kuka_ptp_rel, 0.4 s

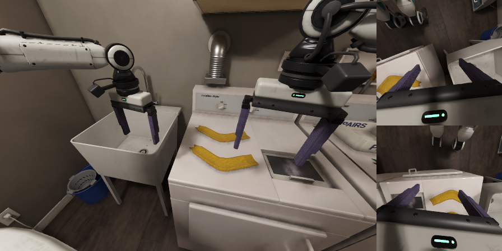R joints 120 19 -94 87 -62 97 -112, 437 -54 1134, 0 0 -100, 0 100 0, 128. L joints -31 123 38 104 118 -85 33, 421 346 1069, 0 0 -100, 0 100 0, 128. Torso joints 373. Base. Camera 152 35 1361, 76 33 -56, 40 -92 0

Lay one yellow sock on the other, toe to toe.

R: PTP_REL {A1 0.15, A2 0.34, A3 0.10, A4 0.55, A5 0.07, A6 -0.06, A7 0.24}
L: PTP_REL {A1 0.44, A2 -0.17, A3 0.00, A4 0.48, A5 -0.04, A6 -0.16, A7 0.34}
SET_base({forward 59.4, left 5.3, turn_left 8.50})
